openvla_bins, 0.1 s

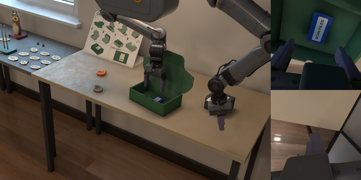R 381 164 1492, 17 92 36, 98 -13 -13, 0. L 100 -18 1782, -4 87 50, 82 31 -48, 88. Base. Camera 973, 5 -87 -50

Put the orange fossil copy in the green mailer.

128 128 128 128 128 128 0 108 120 136 128 128 128 238 128 128 128
